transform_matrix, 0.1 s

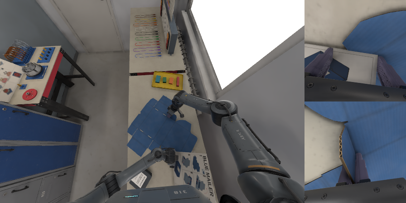R 446 -177 18, -23 21 -95, -65 69 32, 7. L 109 -159 33, -17 -26 -95, 98 -18 -12, 94. Base. Head -4 67. Camera 218 -4 925, 39 -3 -92, -7 -100 0
right matrix: -0.726 -0.647 -0.232 0.446 -0.688 0.694 0.214 -0.177 0.023 0.315 -0.949 0.018; gripper: 0.007
left matrix: 0.142 0.975 -0.170 0.109 0.947 -0.184 -0.264 -0.159 -0.289 -0.124 -0.949 0.033; gripper: 0.094
base: 0.000 0.000 0.000
head: -0.072 1.174

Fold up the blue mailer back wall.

right matrix: -0.730 -0.656 -0.191 0.460 -0.683 0.703 0.196 -0.178 0.006 0.274 -0.962 0.020; gripper: 0.000
left matrix: 0.131 0.969 -0.212 0.086 0.950 -0.184 -0.252 -0.156 -0.283 -0.168 -0.944 0.027
